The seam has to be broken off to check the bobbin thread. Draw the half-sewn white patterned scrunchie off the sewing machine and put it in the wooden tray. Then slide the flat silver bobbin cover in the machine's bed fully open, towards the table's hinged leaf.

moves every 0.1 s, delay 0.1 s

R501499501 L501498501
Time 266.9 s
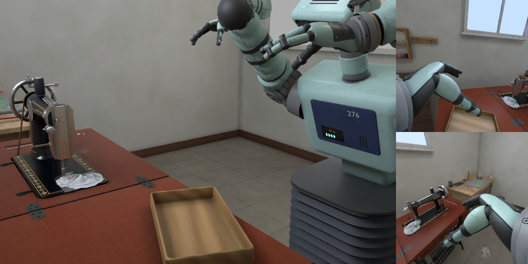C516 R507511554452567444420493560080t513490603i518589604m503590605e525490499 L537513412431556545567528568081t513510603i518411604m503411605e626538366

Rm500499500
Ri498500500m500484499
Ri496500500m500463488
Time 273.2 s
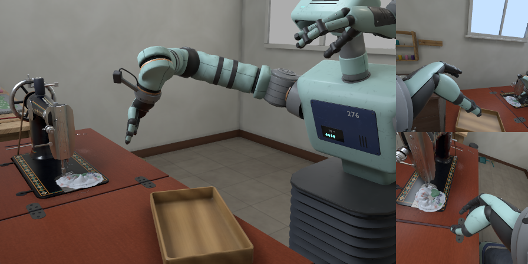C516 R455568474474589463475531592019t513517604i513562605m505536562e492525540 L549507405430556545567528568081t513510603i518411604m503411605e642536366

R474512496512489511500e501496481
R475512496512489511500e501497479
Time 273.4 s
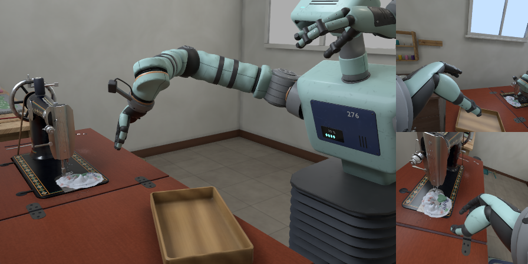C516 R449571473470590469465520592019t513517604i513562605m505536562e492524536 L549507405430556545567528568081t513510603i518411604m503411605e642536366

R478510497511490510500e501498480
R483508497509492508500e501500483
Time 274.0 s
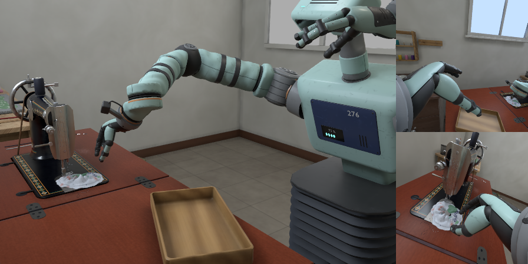C516 R439576471461590479451500587019t513517604i513562605m505536562e493522529 L549507405431556545567528568081t513510603i518411604m503411605e642536366

hold
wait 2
R501497501 L501497501
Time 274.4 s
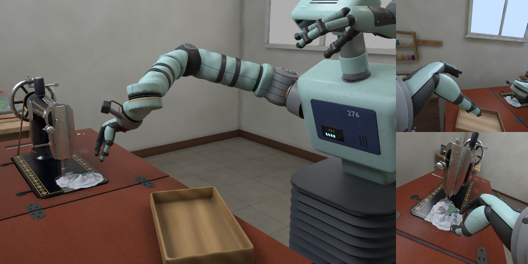C516 R439576471461590479451500587019t513517604i513562605m505536562e493522529 L549507404430556545567528568081t513510603i518411604m503411605e642536366

Le495503499
hold
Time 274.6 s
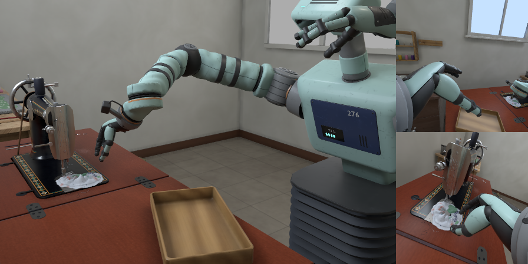C516 R439576471461590479451500587019t513517604i513562605m505536562e493522529 L549507404430556545567528568081t513510603i518411604m503411605e642536366

R501499501
hold
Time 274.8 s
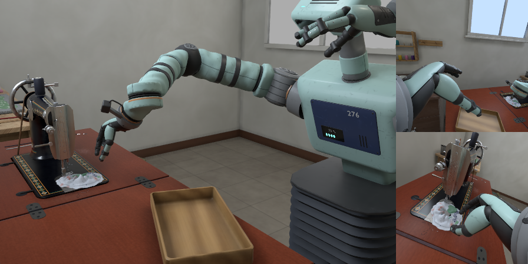C516 R439576471461590479451500587019t513517604i513562605m505536562e493522529 L549507404430556545567528568081t513510603i518411604m503411605e642536366

R500500501
R493506501
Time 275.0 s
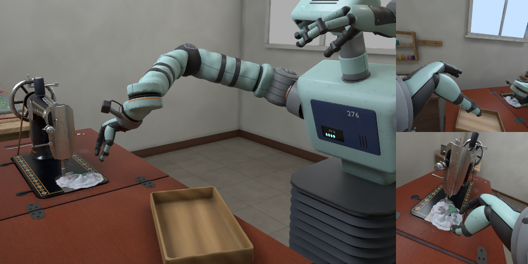C516 R439576471461590479451500587019t513517604i513562605m505536562e493522529 L549507404430556545567528568081t513510603i518411604m503411605e642536366

R486513501
R480519501500501500500 L501499501
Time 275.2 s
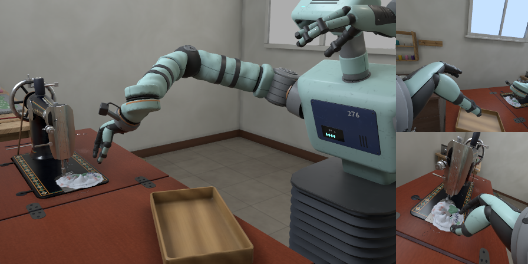C516 R438577471461590479451500587019t513517604i513562605m505536562e493523528 L549507404430556545567528568081t513510603i518411604m503411605e642536366

R477521501
R482521500
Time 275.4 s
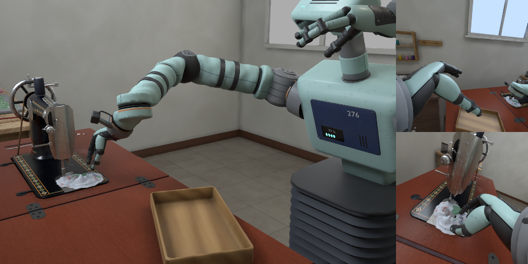C516 R432583471461590479452500588019t513517604i513562605m505536562e492527526 L549507404430556545567528568081t513510603i518411604m503411605e642536366

R489519501
R495515501
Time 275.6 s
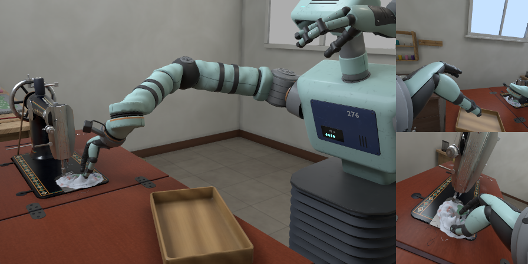C516 R428588471462590479452500588019t513517604i513562605m505536562e492531524 L549507404431556545567528568081t513510603i518411604m503411605e642536366

R498511501
R500505500
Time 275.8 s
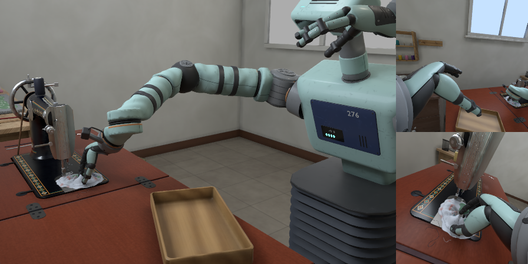C516 R427590471461590479452500588019t513517604i513562605m505536562e492534523 L549507404430556545567528568081t513510603i518411604m503411605e642536366

R501501500
hold
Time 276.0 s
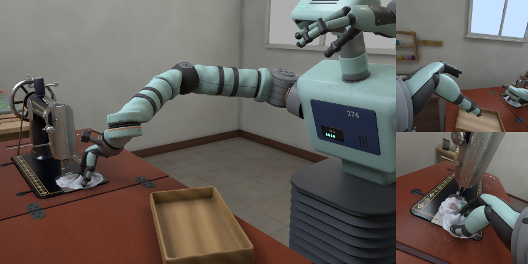C516 R427592471461590479452500588019t513517604i513562605m505536562e491535522 L549507404430556545567528568081t513510603i518411604m503411605e642536366

hold
Rt500503500i500496500
Rt500504500i500495500
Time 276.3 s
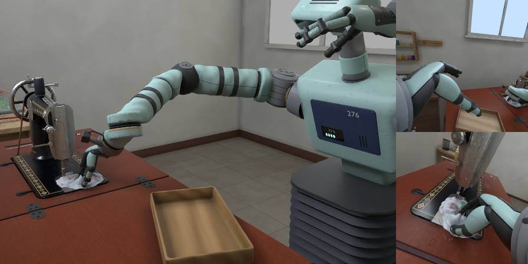C516 R427592471461590479452500588019t513517604i513562605m505536562e491535522 L549507404430556545567528568081t513510603i518411604m503411605e642536366

Rt500504500i500495500
Rt500504500i500495500
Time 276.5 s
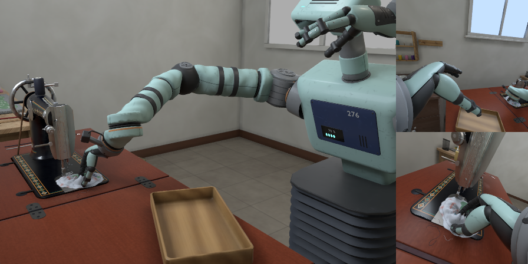C516 R427592471461590479452500588015t513520604i513558606m505536562e491535522 L549507404430556545567528568081t513510603i518411604m503411605e642536366

Rt500503500i500494500
Rt500503500i500494500
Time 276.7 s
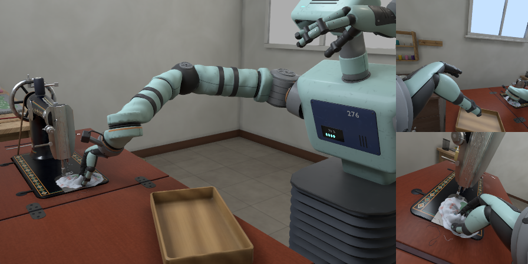C516 R427592471461590479452500588011t513522604i513556606m505536562e491535522 L549507404430556545567528568081t513510603i518411604m503411605e642536366

Rt499503500i500494500
Rt500503500i501494500
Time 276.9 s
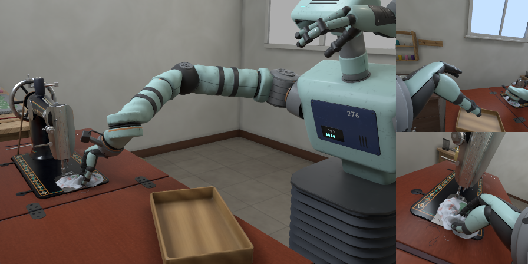C516 R427592471461590479452500588008t513523604i513552606m505536562e491535522 L549507404430556545567528568081t513510603i518411604m503411605e642536366

Rt500504500i501494500
Rt500504500i501494499
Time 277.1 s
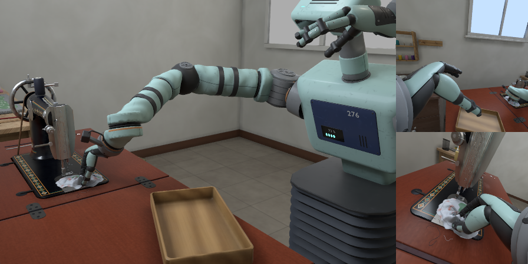C516 R427592471461590479452500588006t513525604i513549606m505536562e491535522 L549507404430556545567528568081t513510603i518411604m503411605e642536366

Rt500504500i501494499
Rt500504500i501495499
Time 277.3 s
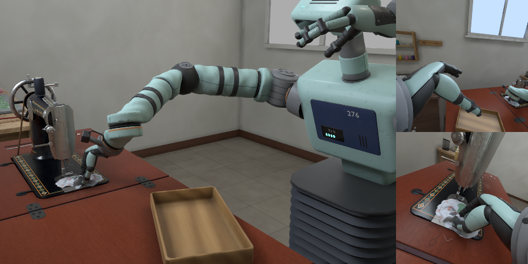C516 R427592471461590479452500588001t513527604i514545605m505536562e491535522 L549507404430556545567528568081t513510603i518411604m503411605e642536366

Rt500504500
Rt500504500i500497499
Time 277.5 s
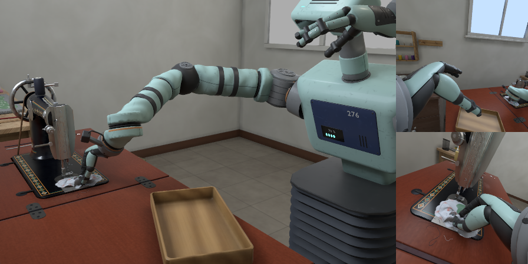C516 R427592471461590479452500588000t513529604i515542605m505536562e491535522 L549507404430556545567528568081t513510603i518411604m503411605e642536366

Rt500505500i500497499
Rt500506500
Rt500507499
